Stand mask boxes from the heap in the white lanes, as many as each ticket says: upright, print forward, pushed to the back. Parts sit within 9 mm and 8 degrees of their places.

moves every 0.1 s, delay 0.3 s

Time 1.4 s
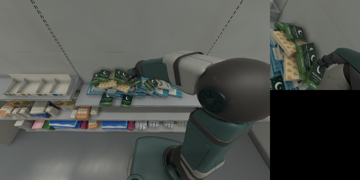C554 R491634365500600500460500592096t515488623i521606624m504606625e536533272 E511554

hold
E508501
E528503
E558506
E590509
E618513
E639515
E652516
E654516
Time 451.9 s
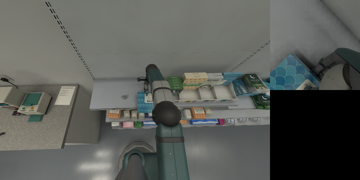C562 R520687339503573432497568573018t516533623i522565626m503566625e525593272 E590562

R500502512t500495500i500505499m500505499
R499499511t499494500i499504499m501505499
R499492508
R500484504i499500500m501500500
R500476499500499500500m500498500
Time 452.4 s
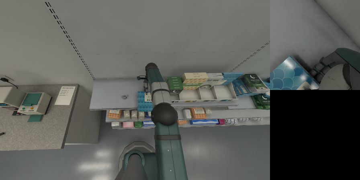C562 R520688344503574433496567574029t516527624i522571626m503571625e525601273 E590562

R500471493501495500500i500499500
R499473481503484501500i500499500
R498478470505473502500
R497484463507467501500
R497488461507465501500
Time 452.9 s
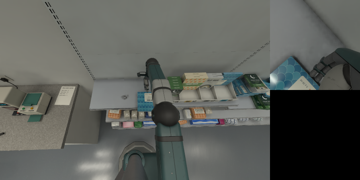C562 R520677344507575435491566575033t515523624i521571625m504571625e525596272 E590562

R498492463506465500500
R499495466506464499500
R498498470506464498500
R498501474507465497500
R499503477507465496500
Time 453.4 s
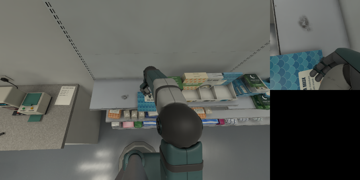C562 R520670324543583465441556559033t515523624i521571625m504571625e522560256 E590562

R500504479507465495500
R500505480507465495500
R500505479507465494500
R500505479507466493500
R501506480508466492500
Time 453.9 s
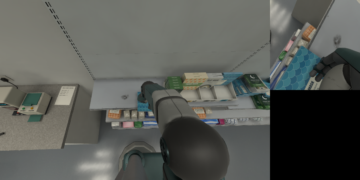C562 R520672314558581512419556518033t515523624i521571625m504571625e520549245 E590562

R502507480508466491500
R502507480508466490500
R503509481509467489500
R503514481509467488500
R503519482509467487500
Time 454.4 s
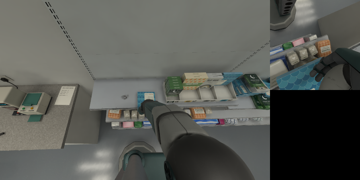C562 R520674305547566558431568477033t515523624i521571625m504571625e520543238 E590562

R503523484509468486500
R504524486509470485500
R504524489509473486500
R503523495507479488500
R502522501505486492500
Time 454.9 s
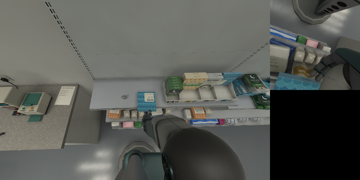C562 R521684297515546588471587460033t515523624i521571625m504571625e520548245 E590562

R501514503503493496500
hold
hold
hold
R500499509
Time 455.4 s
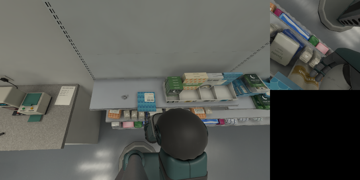C562 R521693296500537593491593463033t515523624i521571625m504571625e520558254 E590562

R500498519
R500498522500501500500
R500499521
R500499519
R500499516
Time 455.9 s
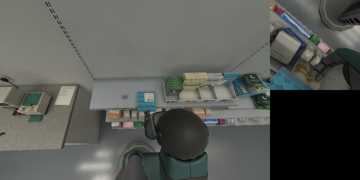C562 R521692303500537593491592463033t515523624i521571625m504571625e521558254 E590562

R500500510
hold
hold
R500499499
hold
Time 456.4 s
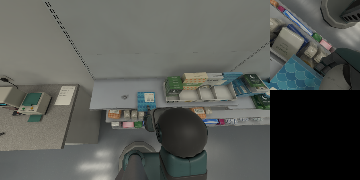C562 R521692310501537593491592463033t515523624i521571625m504571625e521559255 E590562

hold
Rt500503500i500495500m500496500
hold
Rt500503501i500495500m500496501
Rt500503500i500495500m500501500
Rt500504500i500499500
Rt500504500
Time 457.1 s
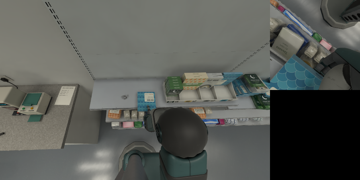C562 R521692309501537593491592463027t515525624i521567625m504568625e521559255 E590562

Rt500504500
Rt500504500
Rt500504500
Rt500504500
Rt499503500
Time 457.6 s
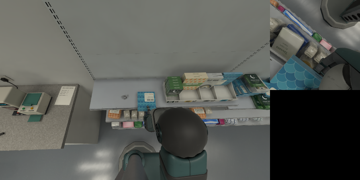C562 R521692309501537593491592463023t516530624i521566626m504569625e521559255 E590562

Rt500499500i500498499
Rt501508497i500492498m500497499
Rt502518493i499486496m500494498
Rt502524490i499482494m500492497
hold
R500491499495501500500t503521491
R499475498488503501500
R498464498484509504500
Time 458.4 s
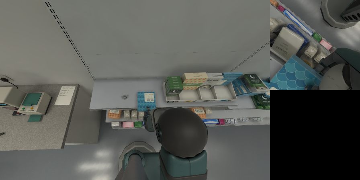C562 R521692309501537593491593463015t515536623i521565625m504568624e521559255 E590562

R498461500483519507500
R497462504483527508500
R497465506484532508500
R497468507486534507500
R497471507488535505500
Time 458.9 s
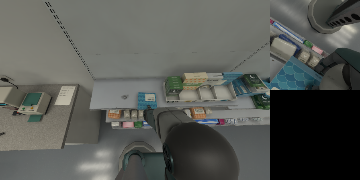C562 R521678309515558580475580446014t515537623i521564625m504567624e521545241 E590562

R497475506491535504500
R497479506495536504500
R498482505498536504500
R499483505500536504500
R500484505500536504500
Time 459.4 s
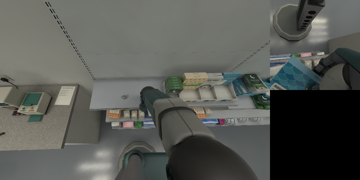C562 R520663310548576544435564459013t515537623i521563625m504566624e520543238 E590562

R500485505500537504500
R500485505500537504500
R501485505500536503500
R502485505500536504500
R502485504501536504500
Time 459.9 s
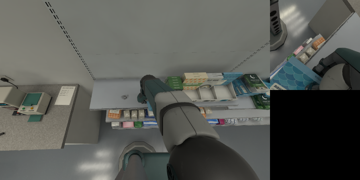C562 R520655312559580509419559505013t515537623i521563625m504566624e521543239 E590562

R502486504505535505500
R502486503510534506500
R503485501514532507500
R503486500518530508500
R503487499520528510500
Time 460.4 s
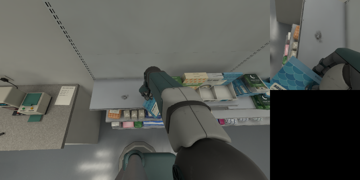C562 R520648313546585474437552558013t515537623i521563625m504566624e523542237 E590562

R503488499521527512500
R503489499520525513500
R504489499519523514500
R503492499515517511500
hold
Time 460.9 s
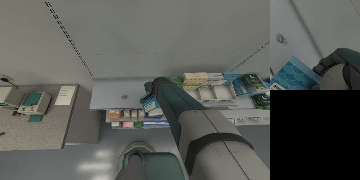C562 R520641314516598486475518595013t515537623i521563625m504566624e525534222 E590562

hold
R500500501500500500500t504521492m501495499
hold
hold
B501500500
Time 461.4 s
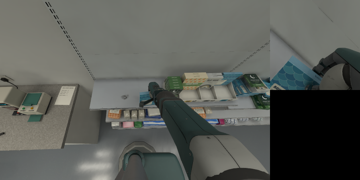C562 R521638314500600505498495600013t515537623i521563625m504566624e526531215 E590562

B506500500
R501499500 B514500500
B522500500
B529500501
B536500501
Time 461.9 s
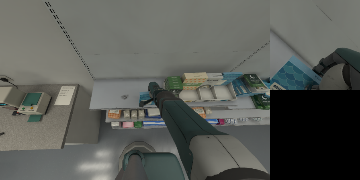C562 R521638314500600505498495600013t516537624i521563625m505566624e528531215 E590562

B542500501
B549500501
B554500501
B558500502
B562500502
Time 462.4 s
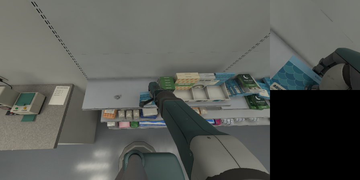C562 R521638314500600505498495600013t516537624i521563625m505566624e527531215 E590562

Rt504522491 B565500502
B569500502
B571500502
B572500501
B571500501
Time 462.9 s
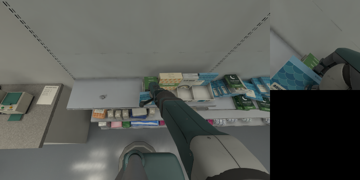C562 R521638314500600505498495600013t516537624i521564625m505566624e527531215 E590562

B570500502
B570500502
B568500502
B565500502
B561500502
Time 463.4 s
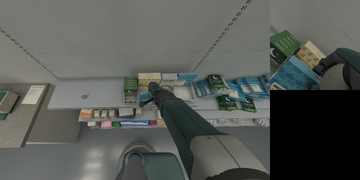C562 R521638314500600505498495600013t516537624i521564625m505566624e530531215 E590562

B557500501
B552500501
B546500501
B540500501
B533500501
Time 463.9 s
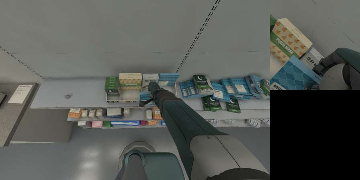C562 R521638314500600505498495600013t516537624i521564625m505566624e526531215 E590562

B527500501
B519500500
B512500500
hold
hold
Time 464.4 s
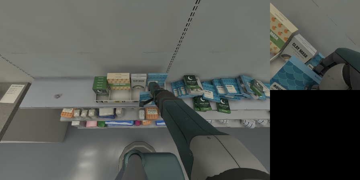C562 R521638314500600505498495600013t516537624i521564625m505566624e527531215 E590562

hold
hold
hold
hold
hold
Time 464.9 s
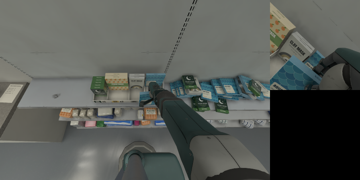C562 R521638314500600505498495600013t516537624i521564625m505566624e527531215 E590562

hold
R507501511503502500500
R514502522507503500500
R517503528509504500500
R518503530509504500500
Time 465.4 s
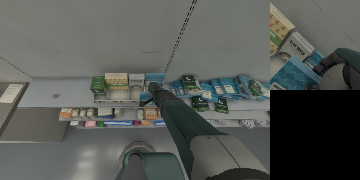C562 R521638315500600505499495600013t516537624i521564625m505566624e527531216 E590562

R519503530509504499500
R519503530509504500500
R517504531508505502500
R514504530505506504500
R510504526503506505500
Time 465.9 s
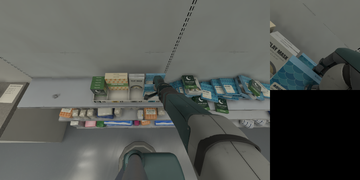C562 R530640331501598521506479598013t516537624i521564625m505566624e529536228 E590562

R507503521502505505500
R504501512501503503500
hold
hold
hold
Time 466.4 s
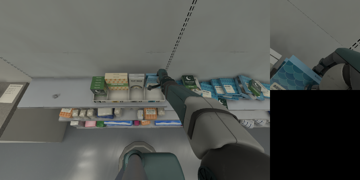C562 R536642346496596528517474595013t516537624i521564625m505566624e531542237 E590562

hold
hold
R500507500501501501500t505521491m499494498
R500514501
R503513501501501501500
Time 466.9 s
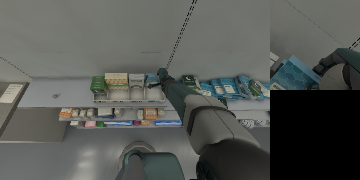C562 R536642346496596528517473595013t516537624i521564625m505566624e531542237 E590562

R507508501501501500500
R504508501500500499500t502522491m501497499
R498511502500498498500
R493515505500495496500
R491517509500494494500
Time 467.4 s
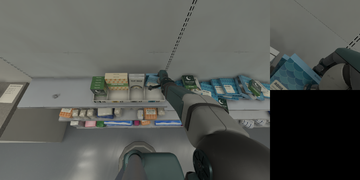C562 R537648347495596529519472594013t518536624i521564625m504565624e532545241 E590562

R492517509500495495500
R495514507500496497500
R497507504t502521491m500496498
hold
hold
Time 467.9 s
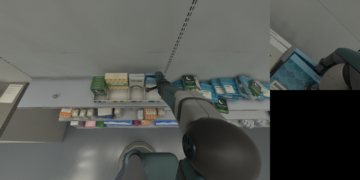C562 R534656351500596528509472596013t517537624i521564625m504565624e531550246 E590562

R500501501500500500500t501516494i499488497m500497499
Rt500506498i500496499m500499500
R500500500t500499500i500501500m500501500
R500493500503500500500t500499500m500502500
R500486499507499499500
R499484498516499498500m500501500
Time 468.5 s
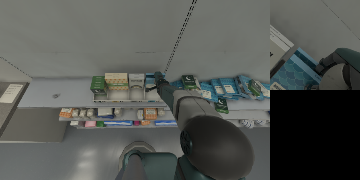C562 R534657351501596529508471595015t516535624i521565625m504566624e531551248 E590562

R499488497522500498500
R500493500516500499500
R500499503506500500500t500496500i500499500m500497500
R500501507t499495500
R500499507m500498501
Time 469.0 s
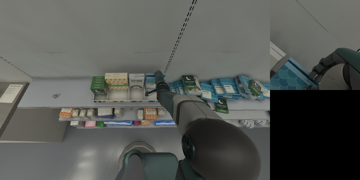C562 R534650352503585552506448585017t517535624i521565625m504567624e531550247 E590562

R500494494t499497501
R501489479498500500500
R503485464494501500500
R506483454489502501500
R508482448485502501500
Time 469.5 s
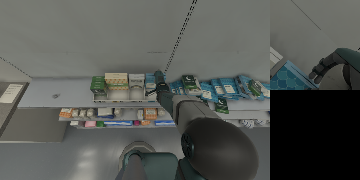C562 R534649351503585552507448585020t516529624i521565625m504565625e531550247 E590562

R510481446483503501500
R511481445482503502500
R510482447482503502500
R509484453484503502500
R508487462487503501500
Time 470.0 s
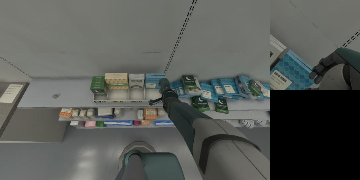C562 R538640325503595531511468594021t515529625i521565625m504565625e531535225 E590562

R506493478492502501500
R503498492
hold
hold
hold
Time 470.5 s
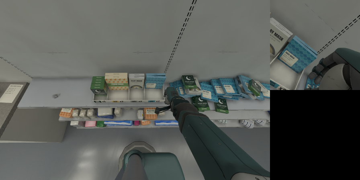C562 R541634305501599511516489598021t515529625i521565625m504565625e529528204 E590562

hold
hold
R501500500
hold
hold
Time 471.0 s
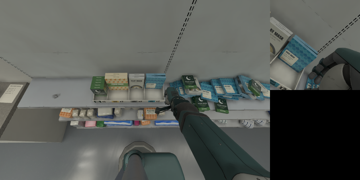C562 R541634305501599510516490598021t515529625i521565625m504565625e529528204 E590562

hold
R497512510506499499500t500506500i500495500m500495500
R495527521513498498500
R493538530519497497500t500506500i500495500m500495500
R492544535522497497500t500506500i500495500m500495500
R491547536524497497500t500505500i500495500m500495500
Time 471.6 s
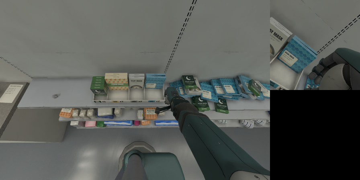C562 R541638309502599516515484598016t515532625i521562625m504562625e530530212 E590562

R491548536525497497500t500506500i500495500m500494500
R491549536524497498500t500506500i500494500m500494500
R491548536523498498500t500504499i500498499m500499499
R493542533519498499500t501512496i499493497m500497498
R495535528515499499500t502521491i499487494m500494496
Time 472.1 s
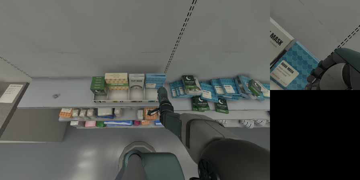C562 R537658326505586551509449586001t516539625i521555626m504555626e532546242 E590562

R497525523509499499500t501513495i499491497m500496499
R498517519t501503499i499496499m500500501
R499509515t500501499i499498499
R499504512i500497499
R500501510
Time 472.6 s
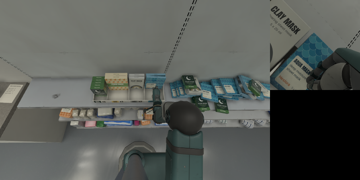C562 R534679345505567574504426567000t515545624i521553625m504551624e532579267 E590562

R500501509
R500500506
hold
hold
hold
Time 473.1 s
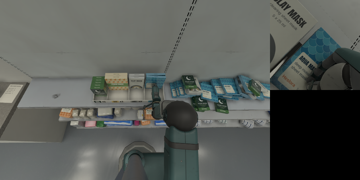C562 R534681351505567574504426567000t515543624i521553625m504551625e532582268 E590562

R500491489t500501500i500499500m500502500
R500481478499500500500t500494500i500506500m500508500
R502471469495501501500t500485500i501514501m500510500
R504463464489501501500t500484500i500514500m500514500
R506457461483502501500
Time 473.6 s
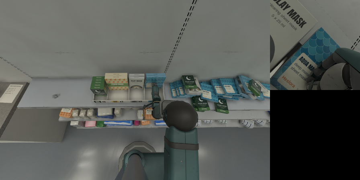C562 R534680350505567574504426567000t515543624i522553626m504551625e532580267 E590562

R508454459478502502500t501495500i499503499
R509453459476503502500m500502501
R509453459475503503500
R509455461475503503500
R509458464477503502500
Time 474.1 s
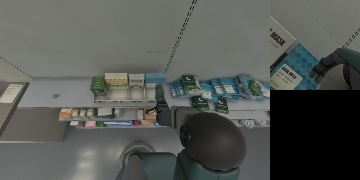C562 R536660330505582557508443582026t515527624i521567625m504567625e532550247 E590562

R508463469480502502500
R506470476484502502500
R504483486490501501500
hold
hold
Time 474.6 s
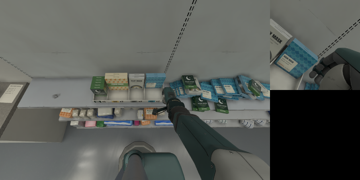C562 R540636308502599516514484598026t515526624i521568625m504567626e529529206 E590562

hold
hold
hold
B502500500
B507500500
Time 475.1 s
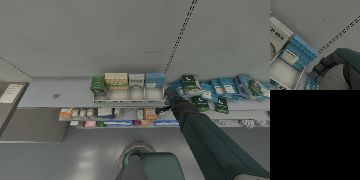C562 R541634305502599510515490598026t515526624i521568625m504567626e529528204 E590562

R501500500 B516500501
B525500501
B533500501
B539500501
B546500502
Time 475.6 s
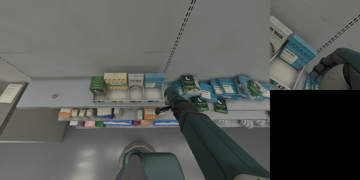C562 R542634305502599510515490598026t515526624i521568625m504567626e532528204 E590562

B552500502
B558500502
B563500502
B567500502
B568500502
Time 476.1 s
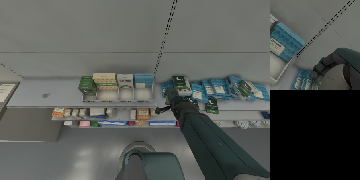C562 R542634305502599510515490598026t515526624i521568625m504567626e530528204 E590562

B570500502
B571500503
B570500503
B568500502
B566500502
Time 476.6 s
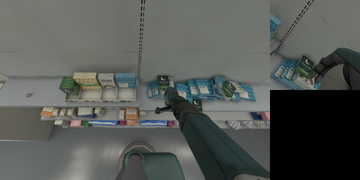C562 R541634305502599510515490598026t515526624i521568625m504567626e533528204 E590562

B563500502
B559500502
B553500502
B547500502
B540500501
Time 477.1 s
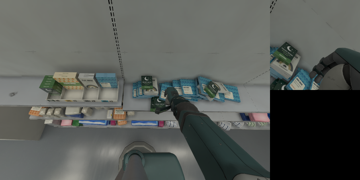C562 R541634305502599510515490598026t515526624i521568625m504567626e532528204 E590562

B533500501
B525500501
B517500501
B508500500
hold
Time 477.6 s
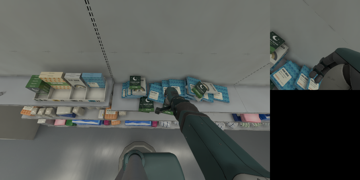C562 R541634305502599510515490598026t515526624i521568625m504567626e530528204 E590562

hold
hold
hold
hold
hold
